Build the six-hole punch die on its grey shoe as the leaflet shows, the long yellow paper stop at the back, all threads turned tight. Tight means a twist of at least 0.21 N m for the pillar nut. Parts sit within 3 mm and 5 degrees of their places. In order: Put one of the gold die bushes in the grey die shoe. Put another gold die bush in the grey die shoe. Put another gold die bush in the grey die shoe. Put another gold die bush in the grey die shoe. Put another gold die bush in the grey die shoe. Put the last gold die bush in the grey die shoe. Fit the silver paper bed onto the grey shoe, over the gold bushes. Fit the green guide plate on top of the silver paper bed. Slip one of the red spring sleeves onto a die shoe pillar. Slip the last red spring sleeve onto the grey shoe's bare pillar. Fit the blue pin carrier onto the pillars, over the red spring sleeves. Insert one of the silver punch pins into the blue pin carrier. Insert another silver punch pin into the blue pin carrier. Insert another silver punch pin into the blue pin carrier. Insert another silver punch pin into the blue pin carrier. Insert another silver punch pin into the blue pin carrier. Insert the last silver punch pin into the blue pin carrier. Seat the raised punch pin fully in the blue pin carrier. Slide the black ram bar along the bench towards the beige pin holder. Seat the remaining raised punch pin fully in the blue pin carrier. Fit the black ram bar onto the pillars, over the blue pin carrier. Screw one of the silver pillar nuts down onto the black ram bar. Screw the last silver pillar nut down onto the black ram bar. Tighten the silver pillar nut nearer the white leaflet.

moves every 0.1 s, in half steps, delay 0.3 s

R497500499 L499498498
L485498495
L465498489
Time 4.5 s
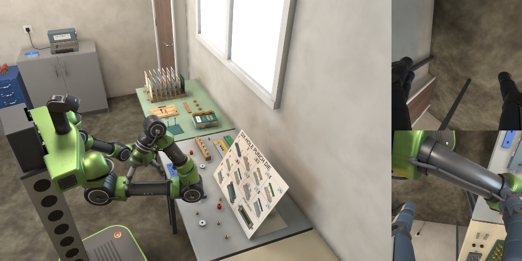C536 R446713467500600500583500556126t500425646i512574647m488574647e491737478 L431871694528588539424545453126t500575645i512426647m488426647e376796614

L435498479
L408498470
L385500463
L370500458
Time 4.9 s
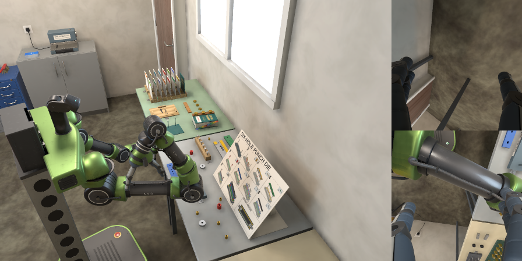C536 R446713467500600500583500556126t500425646i512574647m488574647e491737478 L426871693528588539424545453126t500575645i512426647m488426647e372800612

R499498498 L365500457
L364498455
L367498456
L372500457
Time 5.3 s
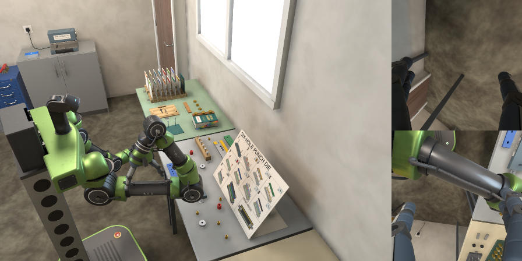C536 R446713467500600500583500556126t500425646i512574647m488574647e491737478 L410871688528588539424545453126t500575645i512426647m488426647e362809604

L391500464
L414500471
L443498481
hold
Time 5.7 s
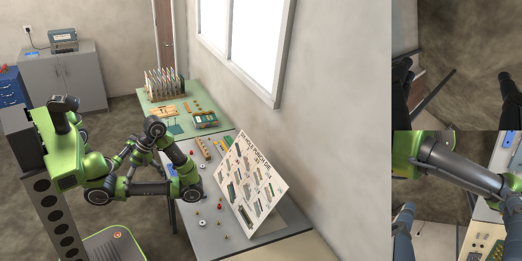C536 R446713467500600500583500556126t500425646i512574647m488574647e491737478 L389871681528588539424545454126t500575645i512426647m488426647e350816591

hold
L494500499
L497500499
hold
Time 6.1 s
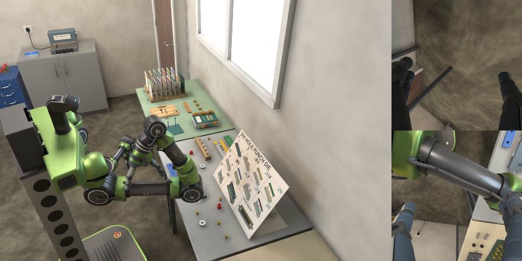C536 R446713467500600500583500556126t500425646i512574647m488574647e491737478 L380870678528588539424545454126t500575645i512426647m488426647e345819585

hold
R497496499 L500496500
R497488499e499492503 L500488500e501490502
R497480499e499482503 L500480500e501480502
R497472499e499474503 L500470500e500470500
R497464499e499466503 L499462498e500462500
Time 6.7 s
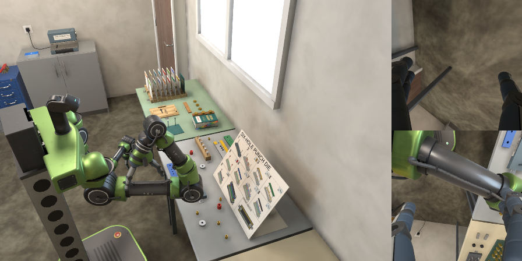C536 R446713467500600500583500556126t500425646i512574647m488574647e491737479 L379870678528588539424545453126t500575645i512426647m488426647e344819585

R499454498e499458503 L499454498e500454500
R499446498e499448503 L497446499e500448500
R499438498e501440502 L498438501e501444502
R497434499e501436502 L498434501e501444502
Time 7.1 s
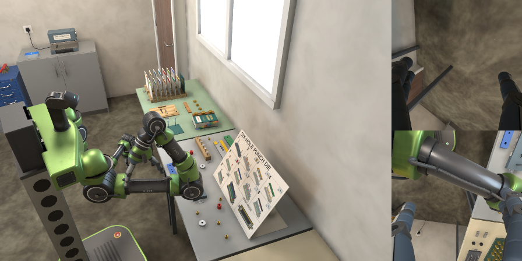C536 R446708467500600500583500556126t500425646i512574647m488574647e491733479 L379866678528588539424545453126t500575645i512426647m488426647e344815585

R497436499e501438502 L500434500e501444502
R497440499e499442503 L500440500e501444502
R497442499e499444503 L499440498e501444502
R499442498e499444503 L499442498e501444502
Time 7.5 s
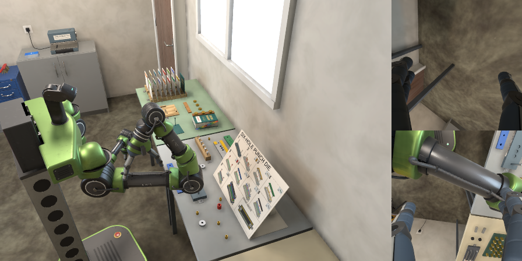C536 R446698467500600500583500556126t500425646i512574647m488574647e491724479 L379856678528588539424545453126t500575645i512426647m488426647e344807585

R499446498e499448503 L499444498e500444500
R497446499e499448503 L499446498e501444502
R497444499e499446503 L498444501e501444502
R497444499e499446503 L498444501e501444502
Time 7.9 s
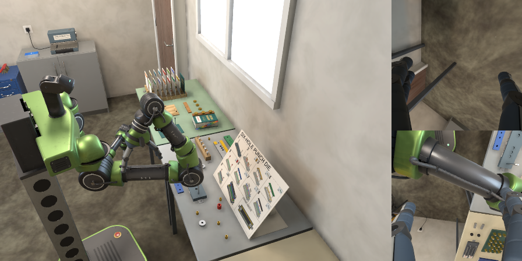C536 R446689467500600500583500556126t500425646i512574647m488574647e491714479 L379846678528588539424545453126t500575645i512426647m488426647e344798585

R497444499e499448503 L498446501e501444502
R497444499e499446503 L499444498e501444502
R499444498e499446503 L499444498e500444500
R499444498e499448503 L499444498e500444500
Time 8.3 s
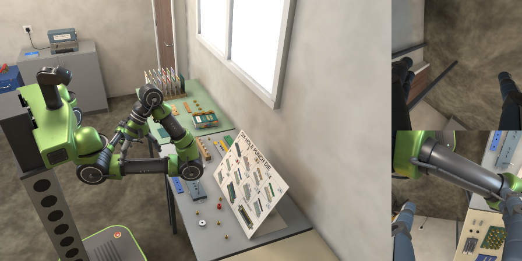C536 R446680467500600500583500556126t500425646i512574647m488574647e491705479 L379838678528588539424545453126t500575645i512426647m488426647e344789585

R498442497e501444502 L500442500e501444502
R496442498e501446502 L500442500e501444502
R497444499e499446503 L500442500e501444502
R497446499e499448503 L497444499e501444502
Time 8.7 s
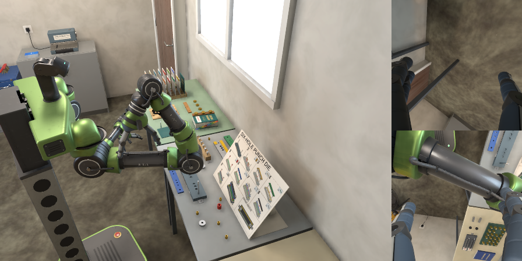C536 R446671467500600500583500556126t500425646i512574647m488574647e491696479 L379829678528588539424545453126t500575645i512426647m488426647e344780585

R497446499e499448503 L497446499e501444502
R497446499e499448503 L497446499e501444502
R497442499e499446503 L499442498e501444502
R497444499e499446503 L499442498e501444502
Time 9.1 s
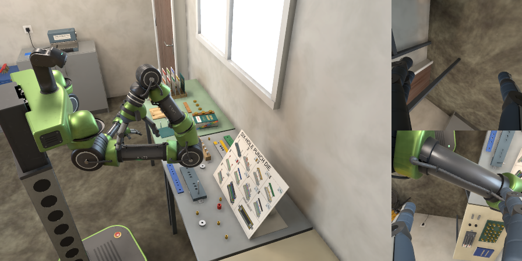C536 R446662467500600500583500556126t500425646i512574647m488574647e491687479 L379820678528588539424545453126t500575645i512426647m488426647e344771585

R499444498e499448503 L500444500e501444502
R499444498e499446503 L500444500e501444502
R499446498e499448503 L498446501e501444502
R496444498e499446503 L497444499e501444502
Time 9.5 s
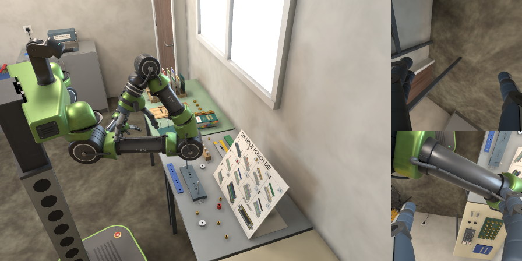C536 R446653467500600500583500556126t500425646i512574647m488574647e491678479 L379811678528588539424545453126t500575645i512426647m488426647e344762585

R496444498e499446503 L497444499e501444502
R496444498e499446503 L499442498e501444502
R497444499e499446503 L499444498e501444502
R497444499e499446503 L499442498e501444502
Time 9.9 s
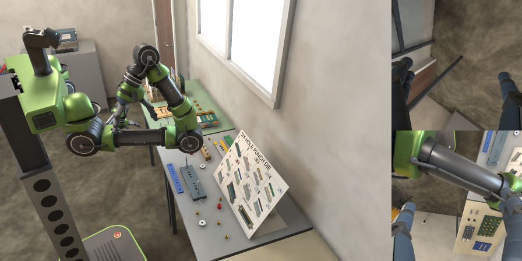C536 R446643467500600500583500556126t500425646i512574647m488574647e491667479 L379801678528588539424545453126t500575645i512426647m488426647e344751585

R497442499e499446503 L499442498e501444502
R497444499e499446503 L498442501e501444502
R497446499e499448503 L498446501e501444502
R497444499e499448503 L497444499e501444502
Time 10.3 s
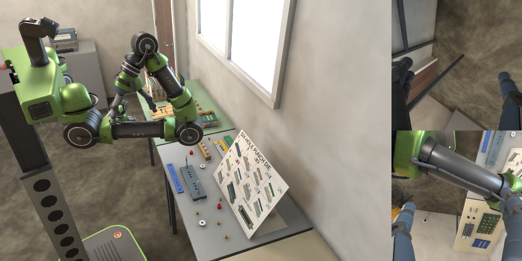C536 R446635467500600500583500556126t500425646i512574647m488574647e491661479 L379793678528588539424545453126t500575645i512426647m488426647e344744585

R497444499e499448503 L499446498e501444502
R499446498e499448503 L499446498e501444502
R498450497e499454503 L499450498e501444502
R496458498e498460501 L497456499e501444502
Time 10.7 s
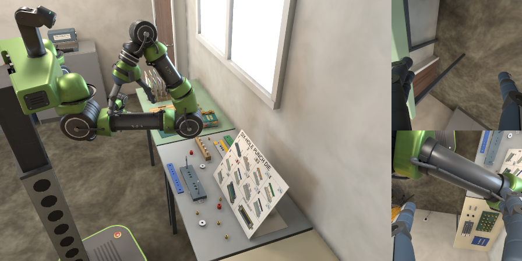C536 R446625467500600500583500556126t500425646i512574647m488574647e491650479 L379783678528588539424545453126t500575645i512426647m488426647e344733585

R496466498e499468503 L497464499e501456502
R497474499 L497474499e501468502
R497482499 L499484498
hold
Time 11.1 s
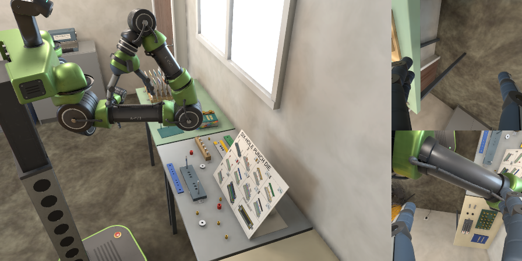C536 R446619467500600500583500556126t500425646i512574647m488574647e491644478 L379776678528588539424545453126t500575645i512426647m488426647e344726585

hold
hold
hold
R498500501503504505500 L502494492501508497500
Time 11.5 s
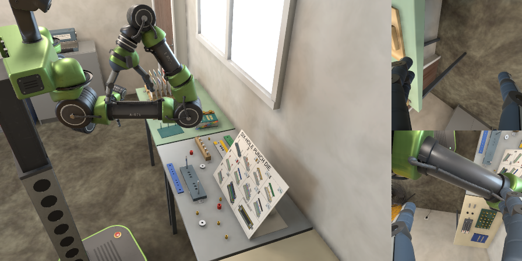C536 R446616467500600500583500556126t500425646i512574647m488574647e491641479 L379774678528588539424545453126t500575645i512426647m488426647e344722585

R501502506506508513500 L506488482501516497500
R506504513508516521500 L512482469501528494500
R509506515512520528500 L518476456503536493500
R511510521516524533500 L525472445504544491500
R515514524518526536500 L530468439505546490500
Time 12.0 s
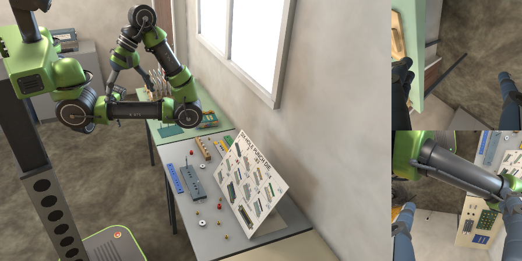C536 R446617468496600502584503554126t500425646i512574647m488574647e491643477 L380773677531587538422546457126t500575645i512426647m488426647e344723583

R518518529518528536500 L534466434507548489500
R520520532519528535500 L537466430508548490500
R522524536521530534500 L537464427508550490500
R523526537520530532500 L536462426508550490500
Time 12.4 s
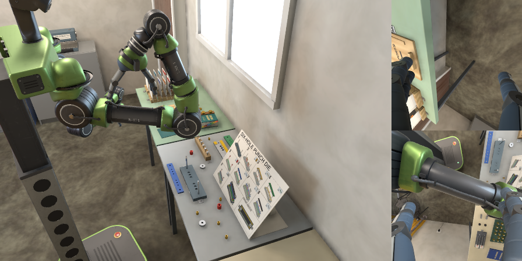C536 R447618471481598510589513545126t500425646i512574647m488574647e490650473 L384769670541585532417550474126t500575645i512426647m488426647e341724577

R523530540520530532500 L537460423507550489500
R522532543522530531500 L536460421507548489500
R521534546522530531500 L535458420507548489500
R523536549523532530500 L534458418508548490500
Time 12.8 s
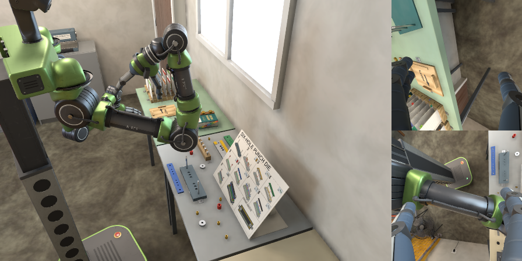C536 R451622477465591524591526532126t500425646i512574647m488574647e486662469 L390764658553582523416555500126t500575645i512426647m488426647e338725569

R523538552523532530500 L531458417508548490500
R523540556522532528500 L529458418510548489500
R523544559522534528500 L529456421510548489500
R522546562521534527500 L528458424508550490500
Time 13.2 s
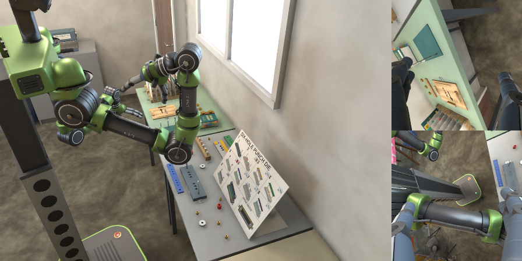C536 R455627484455580541590539521126t500425646i512574647m488574647e481674466 L396757645562578510423559524126t500575645i512426647m488426647e335725562

R521548565523536526500 L528458428506550491500
R522548569523536526500 L528460431505550490500
R521550572523536526500 L528462435505550490500
R522552573522536524500 L529464440506550491500
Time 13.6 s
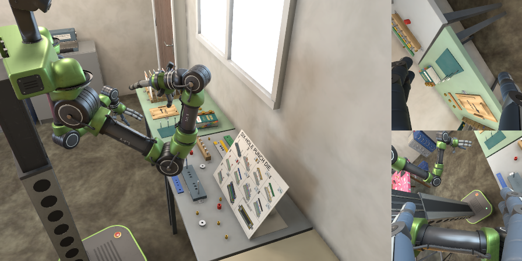C536 R459634494453566559585552511126t500425646i512574647m488574647e472688466 L402750631567574497435560547126t500575645i512426647m488426647e331725556

R521554576521538522500 L528464443506548491500
R521554579522540520500 L529464444506548491500
R517556581522540520500 L528464447506548491500
R517556581521542518500 L528464447506550491500
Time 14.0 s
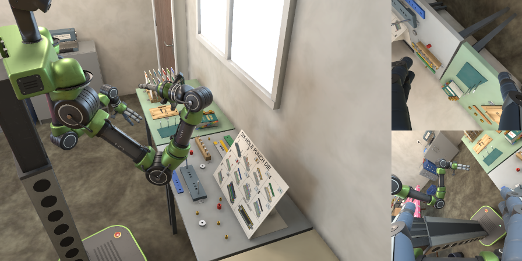C536 R463642506457551575578563502126t500425646i512574647m488574647e461701467 L407744620567571481454561564126t500575645i512426647m488426647e329725555

R516558582519542519500 L525466449506548491500
R514560583518544517500 L522468451506544491500
R512562580517544516500 L515474460506536491500
R509562579515546512500 L512480469505528492500
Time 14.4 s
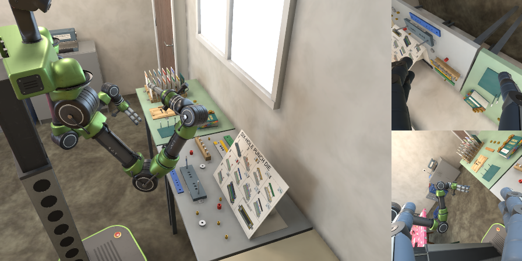C536 R467650519470537588569572494126t500425646i512574647m488574647e445712470 L411739611563570466475560576126t500575645i512426647m488426647e330725557

R508560577514546510500
R507556571511544510500
R505542549507532507500
L499498498
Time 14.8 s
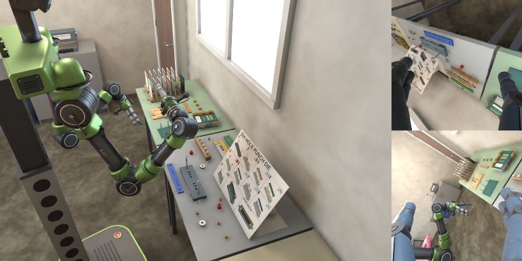C536 R471660533490526596560579485126t500425646i512574647m488574647e426721473 L415734604557569455495558582126t500575645i512426647m488426647e331725558

hold
hold
hold
hold
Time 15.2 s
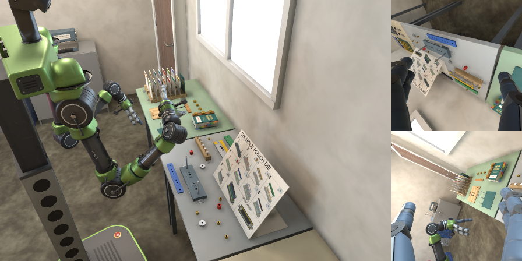C536 R472667542507521597552582478126t500425646i512574647m488574647e411724474 L415734603556568453499557582126t500575645i512426647m488426647e331725559

hold
R496498500
R494496499 L494498499
R494496499
hold
R496498498
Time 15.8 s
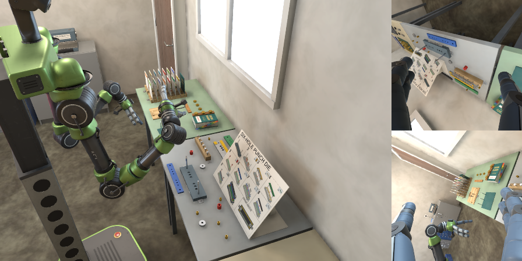C536 R472668542508521597552582478126t500425646i512574647m488574647e410724474 L415733603556568453499557582126t500575645i512426647m488426647e331725559

hold
hold
R498520520504516502500
R501540539505530504500
R501554551506542506500
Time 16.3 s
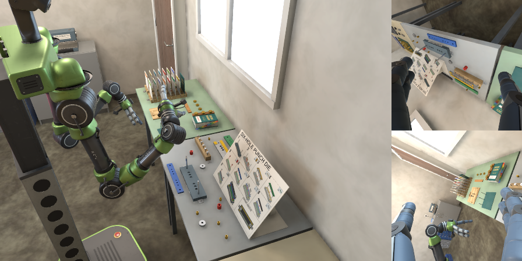C536 R472667542508521597552582478126t500425646i512574647m488574647e410724474 L415733602556568453499557582126t500575645i512426647m488426647e331725558

R503556550506546506500 L497498499
R503556543505548504500
R507554534503548505500
R510552527503546505500
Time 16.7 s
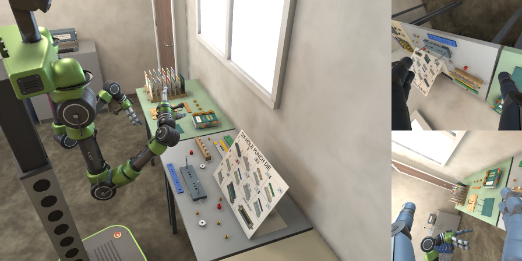C536 R473673548523519596546584472126t500425646i512574647m488574647e401725473 L415733602556568453499557582126t500575645i512426647m488426647e331725558

R512550519503544505500
R513550513501544506500
R517550508500542507500
R519548505501542509500
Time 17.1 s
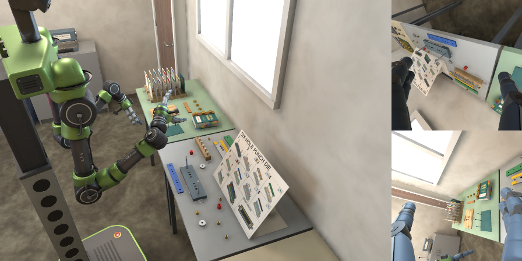C536 R475682554546518587535586464126t500425646i512574647m488574647e386724467 L415733603556568453499557582126t500575645i512426647m488426647e331725558

R522548501501540509500
R524550497500540512500
R527552495498540513500
R529554494498542515500
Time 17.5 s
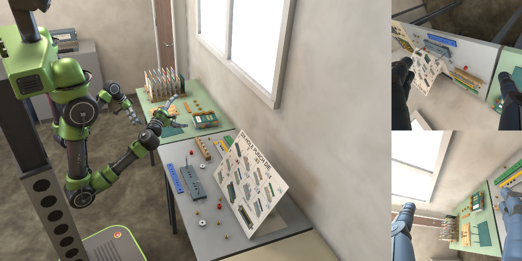C536 R478690556564519574522588458126t500425646i512574647m488574647e380723460 L415733603556568453499557582126t500575645i512426647m488426647e331725559

R530558491496542517500
R529558489495542519500
R529560489494542520500
R526562489493542523500
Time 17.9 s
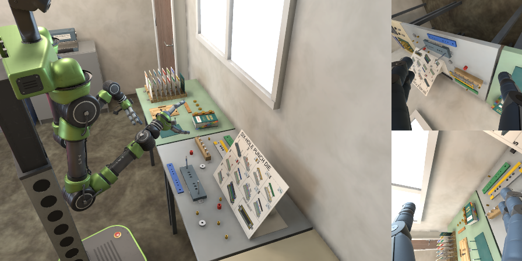C536 R484699555578525558506589454126t500425646i512574647m488574647e381722457 L415733603556568453499557582126t500575645i512426647m488426647e331725558

R526564489493540526500
R520564487491540527500
R519560488489538528500
R513558490486538530500
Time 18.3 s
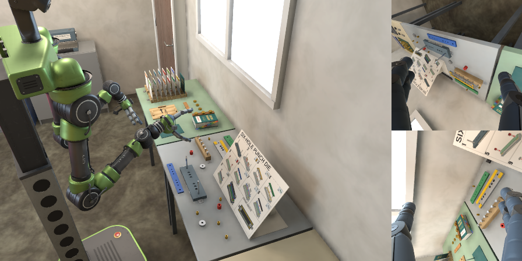C536 R489709553585536538485587453126t500425646i512574647m488574647e385723457 L415733603556568453499557582126t500575645i512426647m488426647e331725558

R510554489485536533500
R505548492483534534500
R500544493483532534500
R495536496483528537500
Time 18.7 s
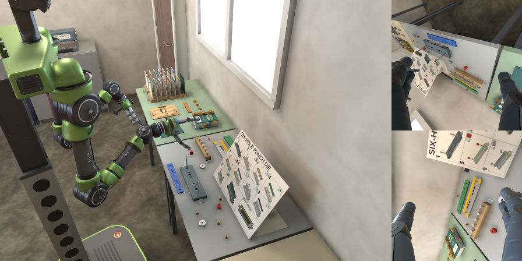C536 R492719550584551517461580453126t500425646i512574647m488574647e391724462 L415733603556568453499557582126t500575645i512426647m488426647e331725558

R492528498481526538500
R488518500481522538500
R485510502482520535500
R487502501486514530500
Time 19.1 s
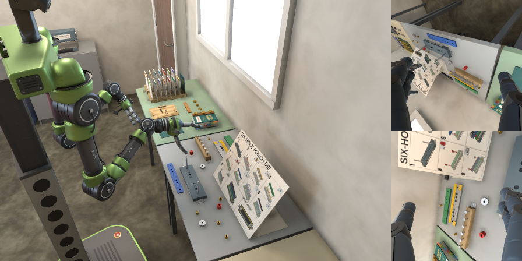C536 R492726549574567498439566455126t500425646i512574647m488574647e396725470 L415733603556568453499557582126t500575645i512426647m488426647e331725558

R489498502489510523500
R493496500
hold
hold
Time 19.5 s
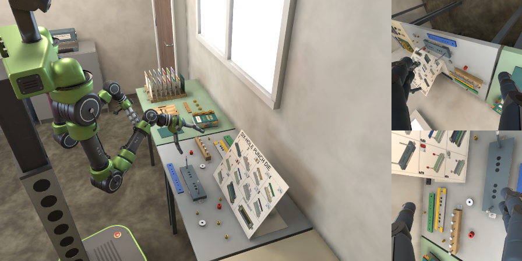C536 R490729549560579484424549457126t500425646i512574647m488574647e402725480 L415733603556568453499557582126t500575645i512426647m488426647e331725558

R499498498499500503500
hold
hold
hold
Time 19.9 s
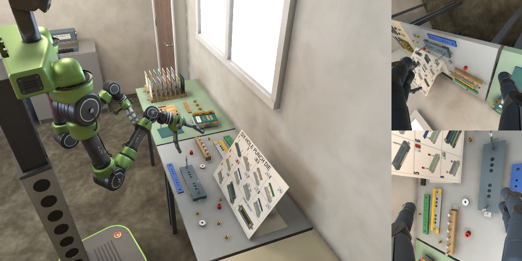C536 R489728549556581481421544457126t500425646i512574647m488574647e404724483 L415733603556568453499557582126t500575645i512426647m488426647e331725558

R503492486503502501500t500508500i500492500m500492500
R510486470507506503500t500512500i500488500m500488500
R521490442510510508500t500511500i500489500m500489500
R530498420514514510500t500510499i500490499m500490499
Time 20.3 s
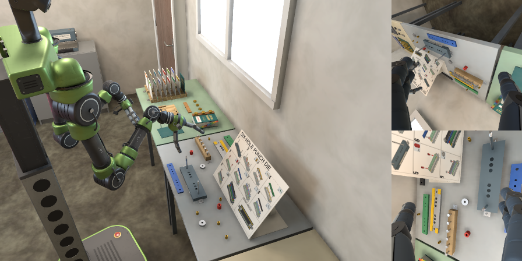C536 R490728549555581481421544457126t500426646i512572647m488572647e404724484 L415733603556568453499557582126t500575645i512426647m488426647e331725558

R539512396516518514500t500511500i500489500m500489500
R545522383517520516500t500511500i500489500m500489500
R550528375518522517500t500512500i500488500m500488500
R548534373519522519500t500511500i500489500m500489500
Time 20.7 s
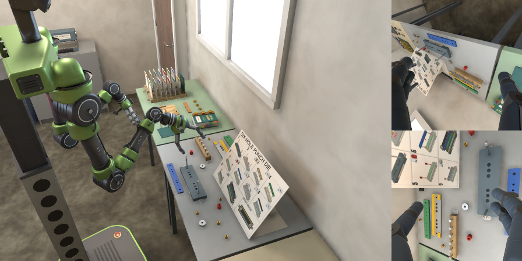C536 R493727540550585483417542464103t500439646i512559647m488559647e404724481 L415733603556568453499557582126t500575645i512426647m488426647e331725558

R548540373519524519500t500511500i500489500m500489500
R547544374516524518500t500512500i500488500m500488500
R548548376516524518500t500512500i500488500m500488500
R547552379514524519500t500512500i500488500m500488500
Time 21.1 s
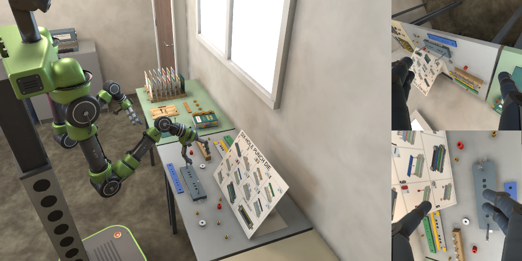C536 R501733521540591487409536478076t500453646i512546647m488546647e402725476 L415733602556568453499557582126t500575645i512426647m488426647e331725558

R547556379514524519500t500503500i500498500m500498500
R547558382514526519500t500512497i500491498m500491498
R546564384512526519500t500503500i500498500m500498500
R544570388512526519500t500512497i500490498m500490498
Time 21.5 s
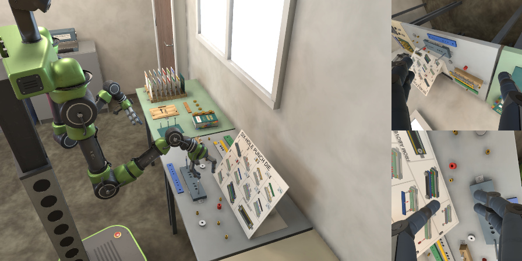C536 R508741501528596491404527494049t500467646i512532647m488532647e402725474 L415733603556568453499557582126t500575645i512426647m488426647e331725558

R541576392510526520500t500500501i500498501m500498501
R538584399510526520500t500507499i500494499m500494499
R534588411508524521500t500496502i500501501m500501501
R527590429507522519500t500497501
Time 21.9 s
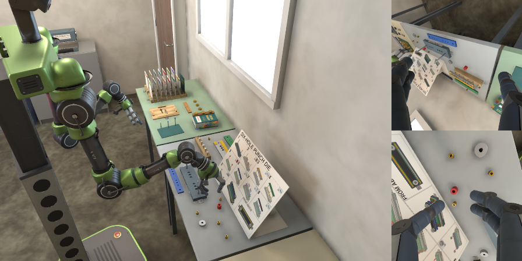C536 R515752483516599495402516509035t500475644i512527646m488527646e407725474 L415733602556568453499557582126t500575645i512426647m488426647e331725558

R517578452505518516500
R509564473504514510500
R503540486i500501500m500501500
R499518494501504502500
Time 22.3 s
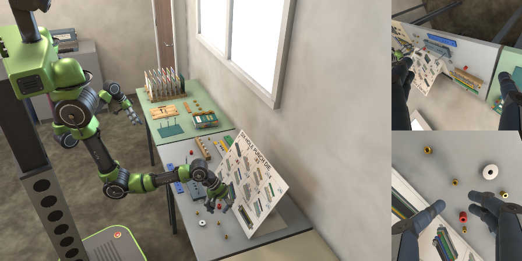C536 R521768468503600499403503524036t500473646i512526647m488526647e417723472 L415733602556568453499557582126t500575645i512426647m488426647e331725558

hold
hold
R498500501
hold
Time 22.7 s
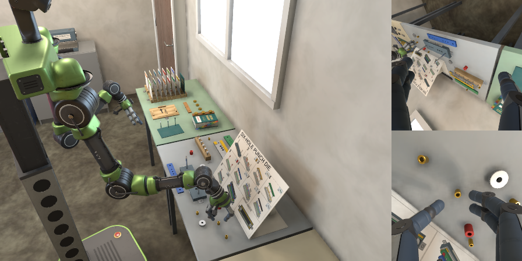C536 R522773467500600500404500528037t500472646i512527647m488527647e418723472 L415733602556568453499557582126t500575645i512426647m488426647e331725558

R498504501t500505500i500495500m500495500
R498512501
R497520499t500505500i500495500m500495500
R497524499t500505500i500495500m500495500
R497522499t500503499i500497499m500497499
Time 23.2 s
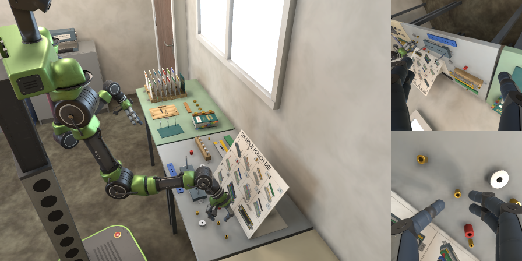C536 R522773467500600500404500528034t500474646i512525647m488525647e418723472 L415733602556568453499557582126t500575645i512426647m488426647e331725558

R497518499t500502500i500497500m500497500
R498512501t500503499
Rt500499500i500501500m500501500
Rt500503499i500498499m500498499
